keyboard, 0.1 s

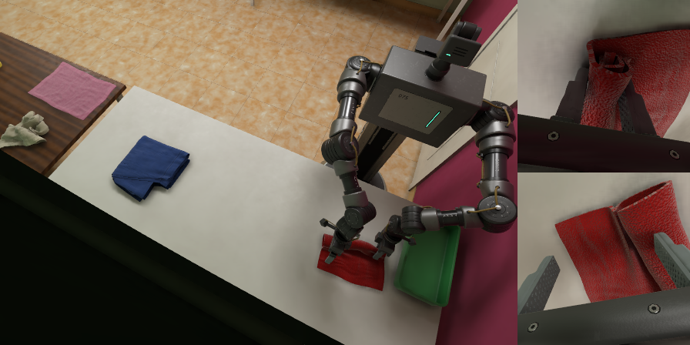R 316 1201 253, -10 98 -19, 43 22 87, 100. L 521 1249 249, -15 94 -31, -41 -35 -84, 32. Base. Camera 1272, 1 89 45, 100 -1 0

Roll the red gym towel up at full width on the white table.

R> d9 r3 w18 k2 j1 L> x1
